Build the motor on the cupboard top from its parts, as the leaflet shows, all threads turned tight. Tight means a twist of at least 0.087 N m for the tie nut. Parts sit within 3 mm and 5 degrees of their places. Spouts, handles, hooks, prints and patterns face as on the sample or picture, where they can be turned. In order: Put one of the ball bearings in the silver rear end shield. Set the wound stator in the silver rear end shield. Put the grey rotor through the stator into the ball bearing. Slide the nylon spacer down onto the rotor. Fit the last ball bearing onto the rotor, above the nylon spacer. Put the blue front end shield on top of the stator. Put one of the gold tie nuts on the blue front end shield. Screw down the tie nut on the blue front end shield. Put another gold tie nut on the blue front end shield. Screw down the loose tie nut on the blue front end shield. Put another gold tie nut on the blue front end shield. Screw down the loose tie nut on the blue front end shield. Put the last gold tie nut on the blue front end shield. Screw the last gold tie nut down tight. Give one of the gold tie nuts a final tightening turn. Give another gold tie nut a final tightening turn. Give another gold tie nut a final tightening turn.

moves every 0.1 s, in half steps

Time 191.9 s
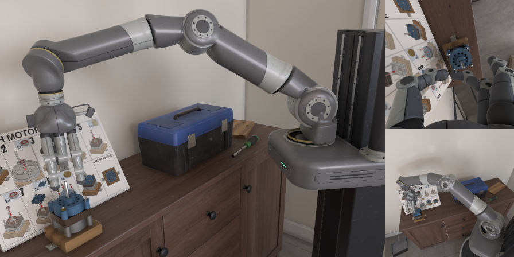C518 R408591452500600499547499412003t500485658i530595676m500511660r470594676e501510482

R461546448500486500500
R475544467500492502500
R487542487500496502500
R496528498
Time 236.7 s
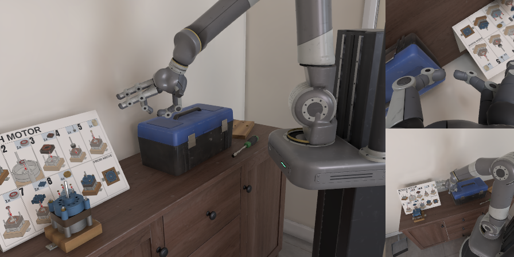C518 R467575528452586517415460465016t500479658i530624657m500518660r470624657e579463488

R574500598496540502500
R574500598496540500500
R576500600496540500500
R576500600496540502500
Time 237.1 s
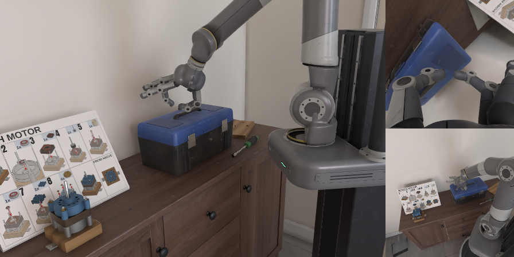C518 R484575550457586527410457495016t500479658i530624657m500518660r470624657e586463488

R576500598496540502500
R574500598498540502500
R574500600498540502500
R574500602498540504500
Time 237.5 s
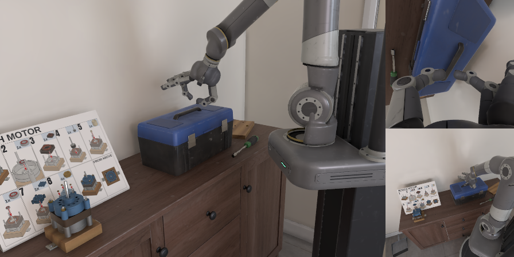C518 R501575572465586536414455524016t500479658i530624657m500518660r470624657e586463489

R576500602498540504500
R576500600498540504500
R574500600496538502500
R576504600494536501500
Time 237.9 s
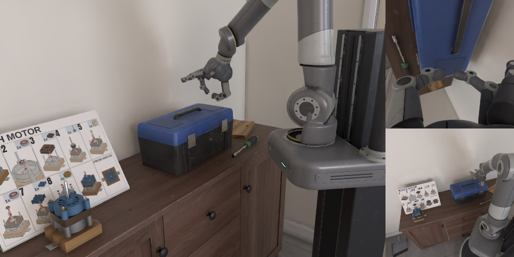C518 R519575595474587542427454550016t500479658i530624657m500518660r470624657e580464493

R576508602488536499500
R574510602482536496500
R572516600478536496500
R570524598476534496500
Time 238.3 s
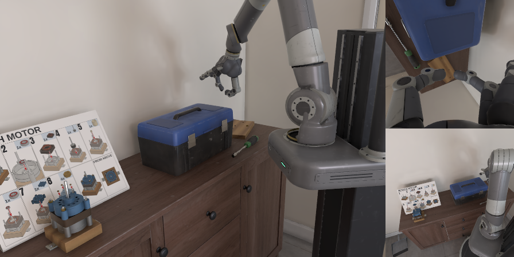C518 R536577617486593535443463574016t500479658i530624657m500518660r470624657e567468508

R568530596474530495500
R565538591474528495500
R560550583474528495500
R558560578474528495500
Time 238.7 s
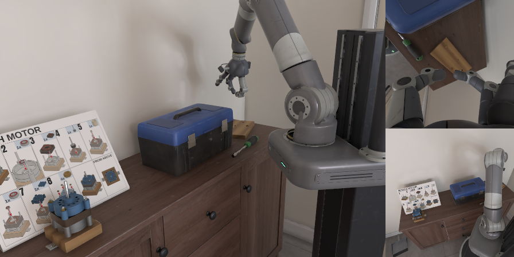C518 R550586637496598517462483591016t500479658i530624657m500518660r470624657e555481533

R553574574478526498500
R549590567482524498500
R546596559488522499500
R541596555494522499500
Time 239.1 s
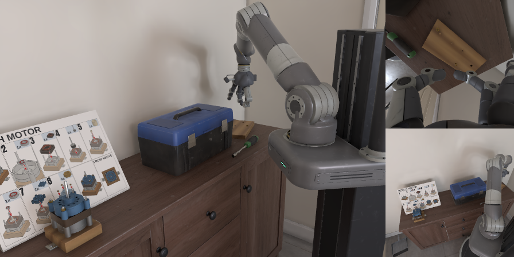C518 R562605652500600501480499598016t500479658i530624657m500518660r470624657e554504558

R533582546498518500500
R525566535502512500500
R516550522504506500500
R507540509504504500500
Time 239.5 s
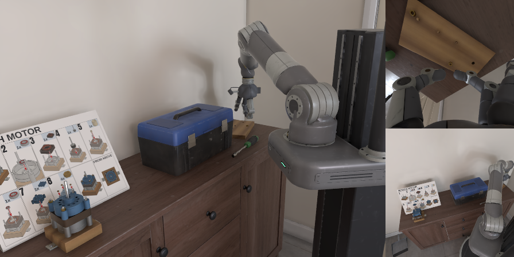C518 R568621660500600499490501600016t500479658i530624657m500518660r470624657e557518568

R502524504
hold
R498498500
hold
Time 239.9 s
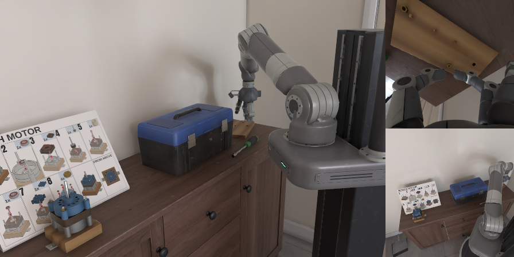C518 R568624660500600500491500600016t500479658i530624657m500518660r470624657e557519569

hold
hold
R498518498500496500500
R496538498498494500500
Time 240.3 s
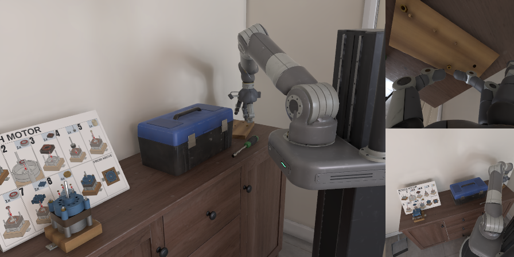C518 R568627660500600500489500599016t500479658i530624657m500518660r470624657e557519569

R498538500498496500500
R500524500
R500510500
hold
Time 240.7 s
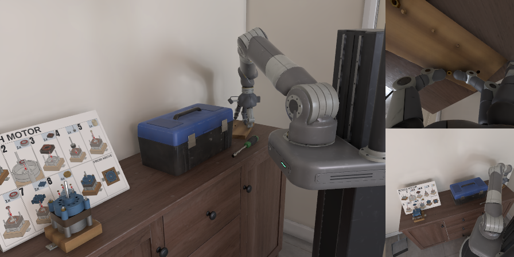C518 R568632660500600500488500599016t500479658i530624657m500518660r470624657e557523570

R500500500
hold
Rt500504500m500496500
Rt500505500m500495500
Rt500505500
Rt500504500m500495500
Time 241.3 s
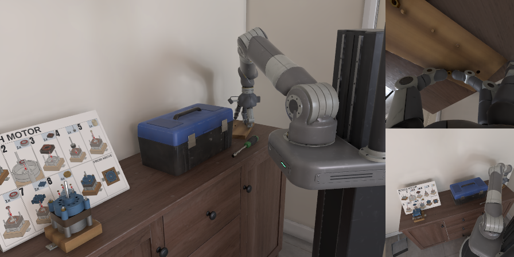C518 R568632660500600500488500599007t500483658i530624657m500514660r470624657e557523570

Rt500503500m500495500
Rt500503500m500495500
Rt500500499m500499499
Rt500501498i500496504m500496497r500496504
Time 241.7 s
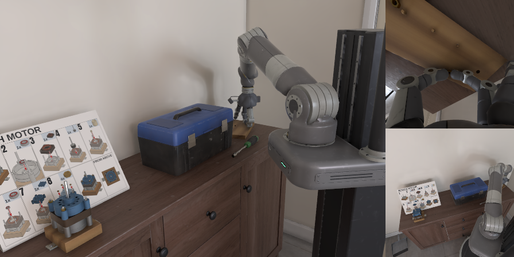C518 R568632660500600500488500599003t500485658i530624657m500512661r470624657e557523570

R500500500i500493506r500493506
R500494500t500503499i500493506m500496498r500493506
R500486500i500494505r500494505
R500480500t500504498i500492506m500495498r500492506
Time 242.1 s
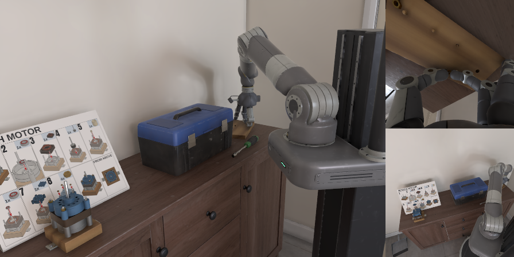C518 R568630660500600500488500599003t500485658i530618663m500511659r470618663e557522570

R500476500t500504498i500492506m500494497r500492506
R500460500t500505498i500493505m500493497r500493505
R500448500i500494504r500494504
R500464500
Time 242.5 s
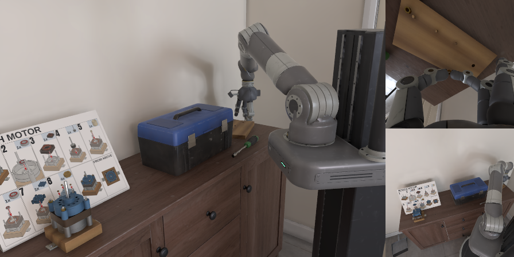C518 R568622660500600500488500599003t500485658i530609669m500511660r470609669e557518568

R500488500t500505497i500496503m500492496r500496503
Ri500496502r500496502
Ri500498501r500498501
R500496498
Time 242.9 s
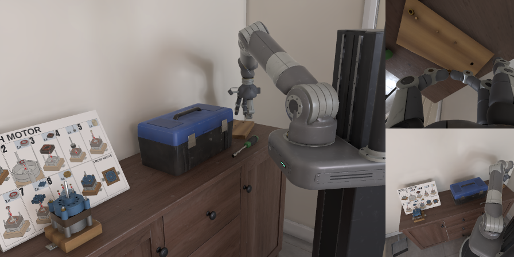C518 R568621660500600500488500599003t500485658i530604672m500511660r470604673e557517568

R495482491i500497501r500498501
R488464485
R477438473500498500500i500496502r500497502
R470418463502496500500i500495502r500497501
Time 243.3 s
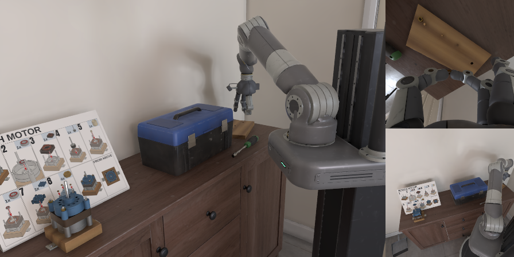C518 R565613657500600500487500599003t500485658i530601674m500511660r470602673e556511564

R462406456506496501500
R459402449510496501500
R457404445516496504500i500497501r500497501
R454410441522496504500r500496502
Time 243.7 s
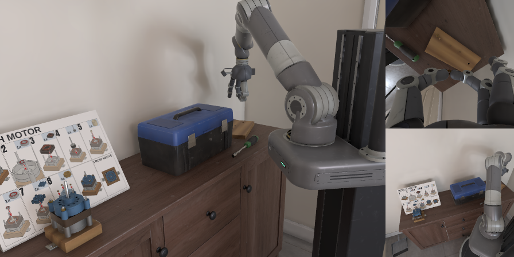C518 R556592646498600509484491598003t500485658i530596676m500511660r470599674e553492546

R447420432525494507500
R438432423525494509500
R434448419525494509500
R432458417525494511500
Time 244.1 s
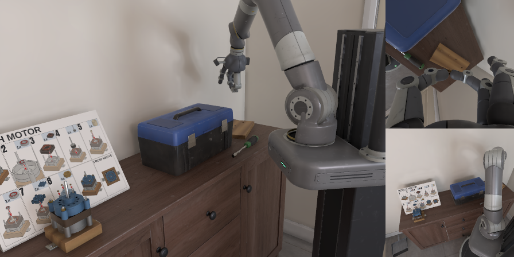C518 R543576630491595530481469593003t500485658i530594676m500511660r470596676e558473519

R431468412523492512500
R429476410519492512500
R425484410513492511500
R425490412507492513500
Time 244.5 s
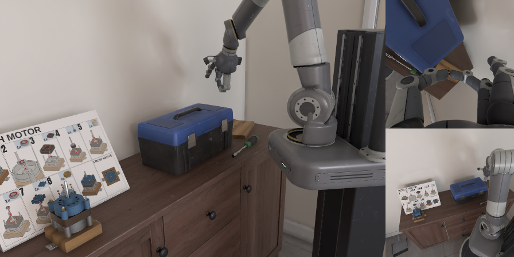C518 R526570611480588543480453586003t500485658i530594676m500511660r470596676e572465499

R427494412501490510500
R427498412497490508500
R425500412493490507500
R425500410493490507500
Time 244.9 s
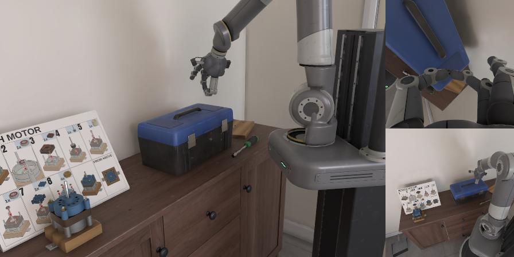C518 R509570591471587541477452585003t500485658i530594676m500511660r470596676e582464492

R427500410493490507500
R429500410493490507500
R431500408491490507500
R431498406491490507500
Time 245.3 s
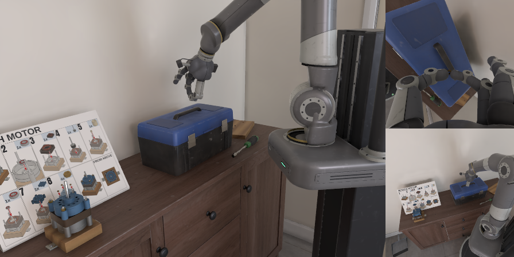C518 R493570570464587535473455585003t500485658i530594676m500511660r470596676e585463490

R434500405491488507500
R434502405491488507500
R438500403491490507500
R440500401491490505500
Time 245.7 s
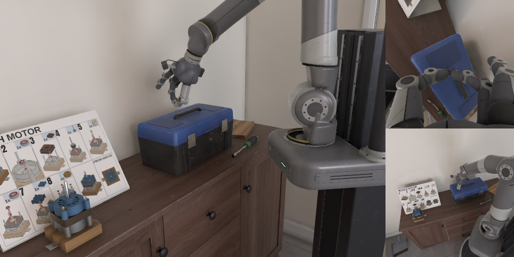C518 R478570549457586526468458585003t500485658i530594676m500511660r470596676e584463489

R444500400489490505500
R444502400489488505500
R446506400490488501500
R446508398488490497500
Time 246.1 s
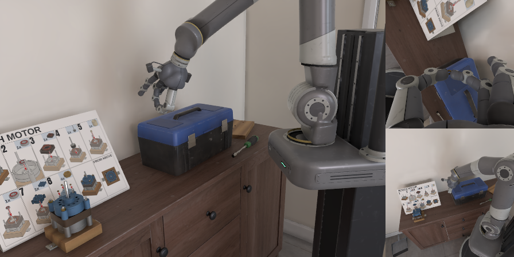C518 R466570526454587517462464585003t500485658i530594676m500511660r470596676e581463488

R444512398487490493500
R446516398487492487500
R446520400488492479500
R444524400489492475500
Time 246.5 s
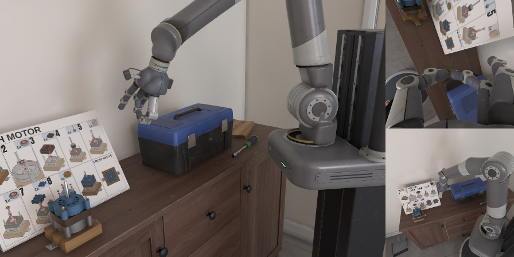C518 R454574503463593506454476585003t500485658i530594676m500511660r470596676e566465486

R442528401491492473500
R444530402493492471500
R446532402497494472500
R446534402499494474500
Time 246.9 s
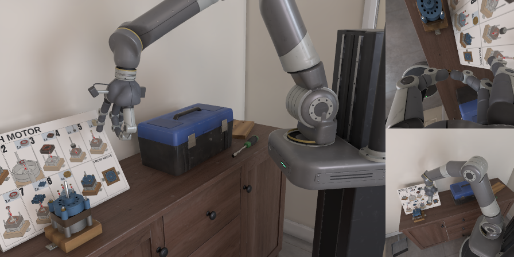C518 R442581480485599500446492584003t500485658i530594676m500511660r470596676e543473481

R446536400498494478500
R446538402500496482500
R449542406501496490500
R453544411500496496500
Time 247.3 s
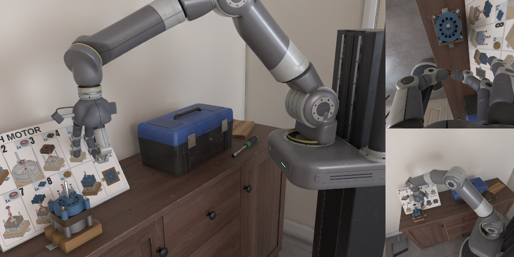C518 R430589458499600500442500582003t500485658i530594676m500511660r470596676e523487472

R463546430
R473546449500498502500
R487544474498498502500
R497538494
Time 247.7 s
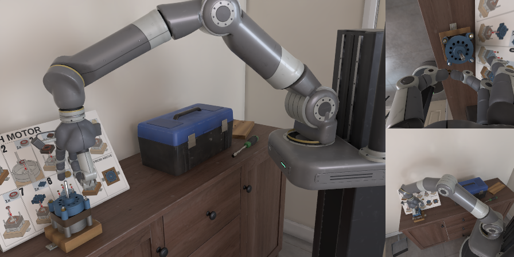C518 R424600446500600500441500581003t500485658i530594676m500511660r470596676e514496466

R500522504
hold
hold
hold
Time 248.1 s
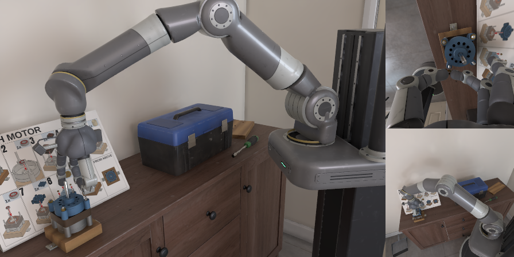C518 R424603446500600500441500581003t500485658i530594676m500511660r470596676e514497467

hold
R502508500
R502516500
R500520502
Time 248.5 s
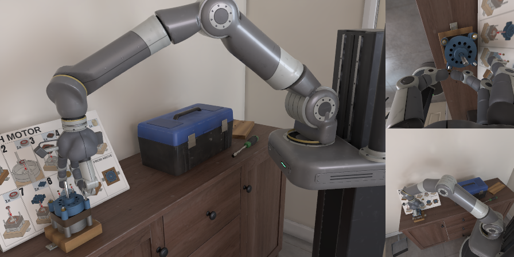C518 R424605447500600500441500581003t500485658i530594676m500511660r470596676e513497466

R500518502
hold
R500502500
R500500500
hold
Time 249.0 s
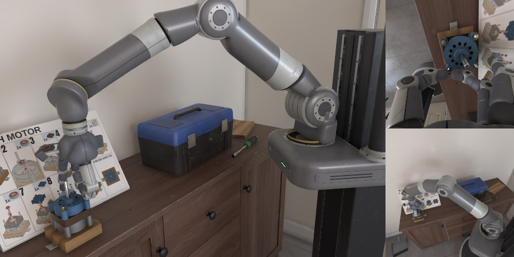C518 R424607447500600500441500581003t500485658i530594676m500511660r470596676e513498466

hold
hold
R500500500
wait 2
R500504500
R500506500
R500506500
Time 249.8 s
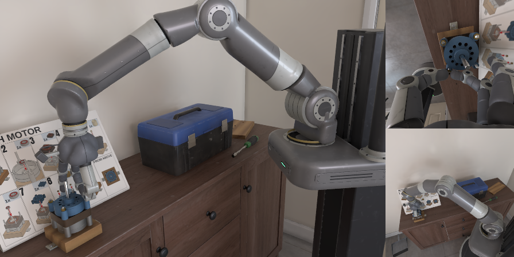C518 R424608447500600500441500581003t500485658i530594676m500511660r470596676e512498466

R500506500
hold
hold
hold
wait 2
